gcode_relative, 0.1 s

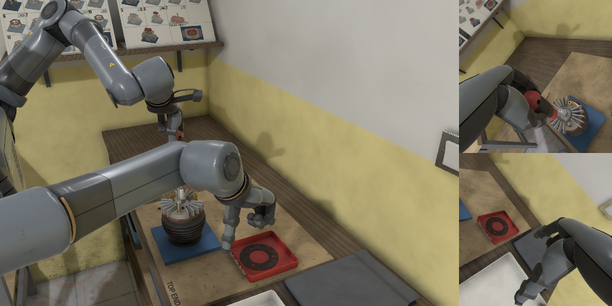R 517 -341 283, 0 1 -100, 94 35 0, 71, tips 17 -13 122, 29 105 124, 6 43 74, -13 40 66. L 488 -14 352, 0 0 -100, -44 -90 0, 29, tips 16 -25 124, 26 -71 125, 6 -70 124, -13 -40 66. Base. Camera 223 -862 738, 40 81 -43, 89 -45 -2

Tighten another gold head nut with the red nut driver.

T2 G91 G1 X0.7 Y0.1 Z-0.1 A-0.2 B0.2 C-11.2 S10.0
T2 M100 (index) -0.9 0.9 -0.4
T2 M100 (middle) 0.0 1.1 -0.3
